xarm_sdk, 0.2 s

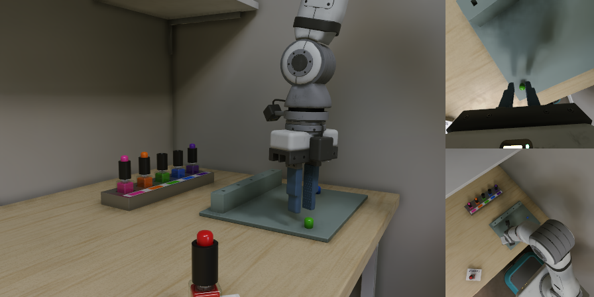R 433 -7 47, 1 0 -100, -41 -91 -1, 23. Camera 239 583 225, 50 -85 -14, -86 -51 1
arm.set_servo_cartesian([433.4, -7.3, 46.9, -179.7, -0.3, -24.3])
arm.set_gripper_position(181)

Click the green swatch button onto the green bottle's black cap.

arm.set_servo_cartesian([420.1, -7.2, 44.1, -179.8, 0.1, -23.9])
